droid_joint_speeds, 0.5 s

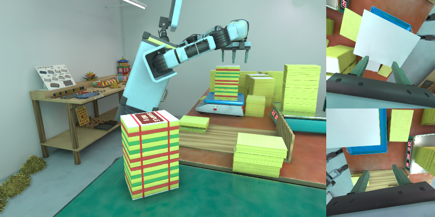R joints 133 14 -92 61 -74 105 -25, 577 -107 388, -1 -4 -100, 96 -29 0, 65. L joints 134 10 -94 59 -73 102 -57, 578 77 387, 1 2 -100, -96 29 0, 65. Torso joints 444. Base. Camera -72 -1422 464, 10 96 -27, 99 -11 -2

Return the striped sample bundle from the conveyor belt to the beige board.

[-0.04, 0.24, -0.02, -0.16, -0.13, 0.04, -0.68, 0.43, -0.04, -0.53, -0.01, -0.69, -0.01, 0.03, 0.13, 0.43, 0.000, 0.000, 0.000, 0.000]
